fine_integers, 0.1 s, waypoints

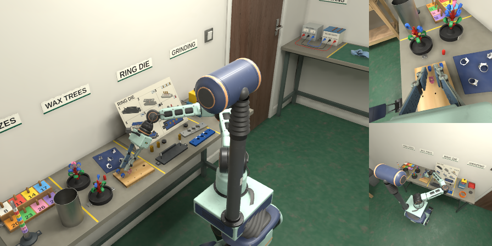R 527 195 75, 4 68 -73, 100 -6 1, 23. Base. Camera -562 857 1135, 59 -59 -55, -72 -69 -3
52684,19541,7487,-18377,-17426,-7351,2283,0,0,0

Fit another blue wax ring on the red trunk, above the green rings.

52285,20241,6087,-18378,-17432,-7348,2285,-14,4,-8
